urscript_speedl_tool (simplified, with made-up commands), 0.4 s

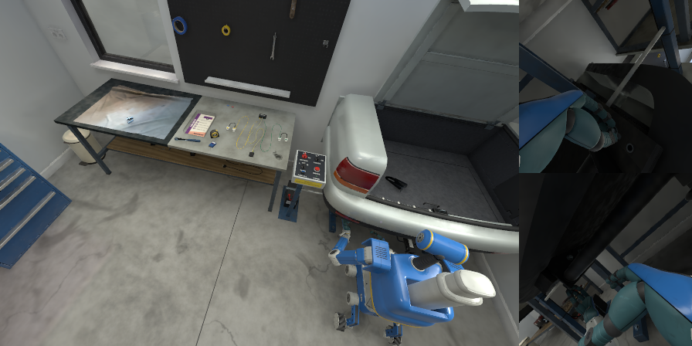R 1059 1609 632, -95 0 32, 32 1 95, 96, tips 15 -12 123, 21 106 124, 4 106 125. L 884 1561 794, 0 -100 1, 8 -1 -100, 9, tips 15 -35 125, 24 -57 126, 6 -59 125. Base. Camera 1705, 6 78 62, 100 -8 0

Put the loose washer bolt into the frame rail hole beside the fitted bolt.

right: speedl(in_tool([0.000, 0.000, 0.000, 0.00, 0.00, 0.00]), a=5)
right: rq_move(0)
right: set_thumb([0.000, 0.000, 0.000])
right: set_index([0.000, 0.000, 0.000])
right: set_middle([0.000, 0.000, 0.000])
left: speedl(in_tool([0.000, 0.000, 0.000, 0.00, 0.00, 0.00]), a=5)
left: rq_move(236)
left: set_thumb([0.000, 0.000, 0.000])
left: set_index([0.000, 0.000, 0.000])
left: set_middle([0.000, 0.000, 0.000])
set_base([-0.001, -0.001, 0.000])
